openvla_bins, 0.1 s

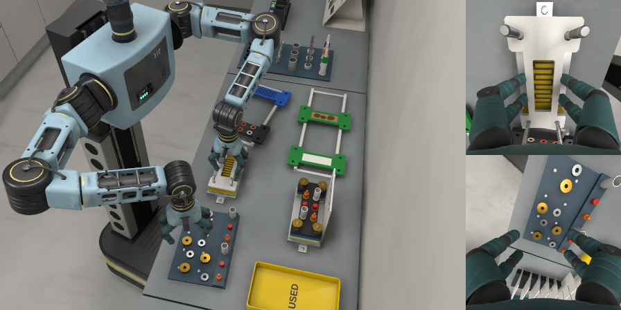R -120 201 1131, 0 66 75, 98 -15 14, 67, tips 19 -42 127, 19 42 127, -19 41 127, -19 -41 127. L -14 33 1389, 0 66 75, -98 -17 14, 46, tips 19 31 130, 19 -31 131, -19 -31 131, -19 31 131. Base. Camera 1115, 1 -66 -75

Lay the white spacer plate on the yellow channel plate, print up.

128 128 128 128 128 128 154 128 128 128 128 128 128 128 128 128 128 128 128 128 128 128 128 128 128 70 128 128 128 128 128 128 128 128 128 128 128 128 128 128 128
